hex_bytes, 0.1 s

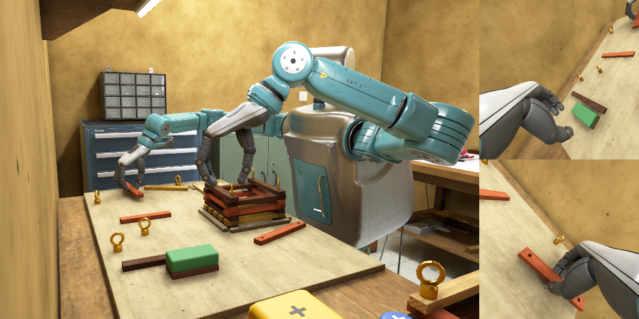R -350 294 1118, -1 100 0, -81 -1 -59, 17, tips 15 31 124, 21 63 125, 4 63 125. L -20 142 613, 0 100 0, 99 0 13, 36, tips 15 -21 124, 21 -72 125, 4 -72 126. Base. Camera 338, 0 18 98, 100 -1 0

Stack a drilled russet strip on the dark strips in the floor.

85C7CF6FD80C807712F93800800800800800800800800800800800800800800800A0C800800800800800800800800800800800800
